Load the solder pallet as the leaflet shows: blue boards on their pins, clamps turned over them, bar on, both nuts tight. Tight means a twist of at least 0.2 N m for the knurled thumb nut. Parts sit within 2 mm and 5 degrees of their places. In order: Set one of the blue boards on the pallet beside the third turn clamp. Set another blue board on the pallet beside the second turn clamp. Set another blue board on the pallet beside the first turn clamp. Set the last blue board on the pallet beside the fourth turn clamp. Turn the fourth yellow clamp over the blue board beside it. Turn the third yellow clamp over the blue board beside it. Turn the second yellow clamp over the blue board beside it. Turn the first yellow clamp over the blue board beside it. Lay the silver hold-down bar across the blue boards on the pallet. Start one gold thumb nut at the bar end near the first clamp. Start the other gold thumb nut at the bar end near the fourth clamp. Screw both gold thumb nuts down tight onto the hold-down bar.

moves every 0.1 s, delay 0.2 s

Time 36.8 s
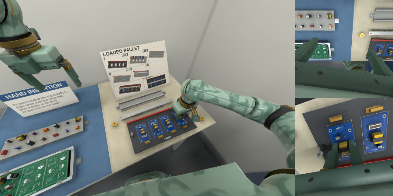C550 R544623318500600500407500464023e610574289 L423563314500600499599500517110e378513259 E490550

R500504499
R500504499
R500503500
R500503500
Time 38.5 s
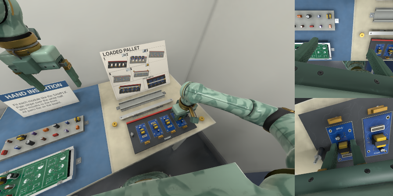C550 R544627317500600500407500464029e610576288 L424563314500600499599500517110e378513259 E490550

R503478493500524500500
R505486488500540500500
R505494486500548501500
R505498485500551501500
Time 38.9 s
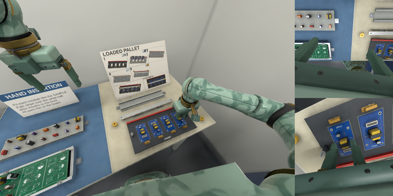C550 R545620316500600500402500480029e612571290 L424563314500600499599500517110e378513259 E490550

R505499485500551500500
R506500486500551500500
R506505486499550500500e507498492
R505510486499547501500
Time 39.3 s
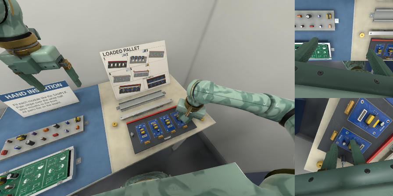C550 R547618310500600501414499551029e616566288 L424563314500600499599500517110e378514259 E490550

R503516491500532500500
R501520496500514500500
R500515498
hold
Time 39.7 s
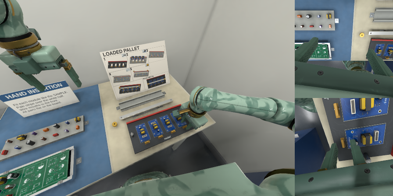C550 R549622305500600500461500592029e618566285 L423563314500600499599500517110e378514260 E490550

R500500499500500500500
hold
hold
R500499500500500500471
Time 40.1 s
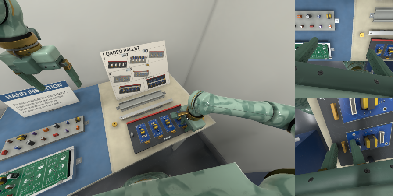C550 R549626305500600500464500593029e618568284 L423563314500600499599500517110e378514259 E490550

hold
R500500500
hold
R500500500500498500500
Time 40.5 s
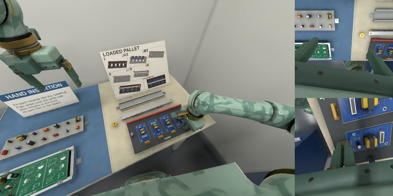C550 R549626305500600500464500593004e618568284 L423563314500600499599500517110e378514259 E490550

R500500500500483500500
R500501500500465500500
R500501500500453500500
R500501500500449500500
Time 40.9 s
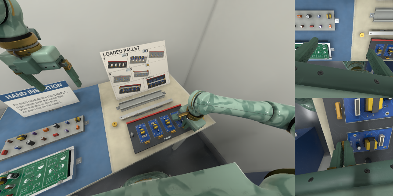C550 R549626305500600500449500586005e618568284 L423563314500600499599500517110e378514259 E490550

R500501500500447500500
R500501501500447500500
R500501501500451500500
R499501501500457500500
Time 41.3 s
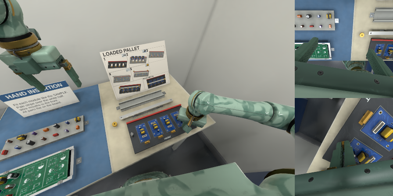C550 R549626305500600500404500527005e618569284 L423563314500600499599500517110e378514260 E490550

R499501501500467500500
R499501501500477500500
R499501501500488500500
hold
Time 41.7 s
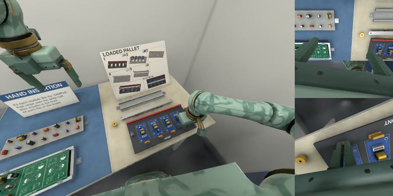C550 R549626305500600500404500472005e618569283 L423563314500600499599500517110e377514260 E490550

hold
R500500500500500500500
hold
hold
hold
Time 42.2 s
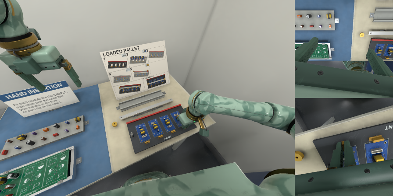C550 R549626305500600500406500465005e618569283 L423563314500600499599500517110e378514260 E490550

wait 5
R500500500500500500514
hold
hold
hold
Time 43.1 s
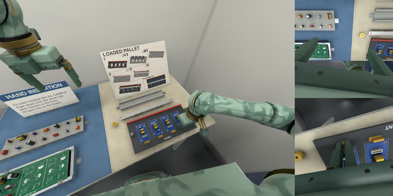C550 R549626305500600500406500465018e618569283 L423563314500600499599500517110e378514259 E490550

R499495499500503500500
R496486498500509500500
R491484497500521500500
R486490495500534500500
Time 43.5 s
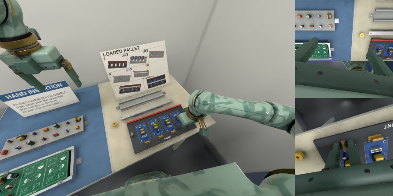C550 R549625305500600500405500468019e618569283 L423563314500600499599500517110e378514259 E490550

R483497494500543500500
R483499493500547500500
R483500492500548500500
R482500492500548500500
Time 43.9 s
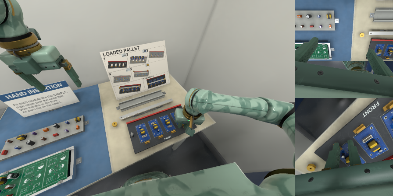C550 R543621303500600500402500519019e615568288 L423563314500600499599500517110e378514259 E490550

R482500493500547501500
R483502493500546501500
R487507494500537500500
R492513497500522500500
